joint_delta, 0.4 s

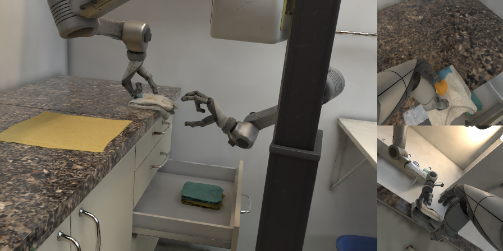R joints -40 -2 16 95 154 -71 -142, 289 -250 402, 97 19 -17, 17 4 99, 77, tips 11 4 134, 25 97 136, 7 97 135, -11 43 72. L joints 65 10 -77 82 -121 68 -80, 431 -207 451, -49 -37 -79, -84 -6 54, 33, tips 13 -17 134, 16 -85 135, 7 -47 80, -11 -44 71. Torso joints 847. Base. Camera -152 1000 742, 31 -91 -28, -93 -35 8

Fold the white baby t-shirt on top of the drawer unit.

R511509480499510521482501t500500500i500501499m500500500r500499499 L493506506493518490476500t500500500i501500500m500500499r500500500 B500500500
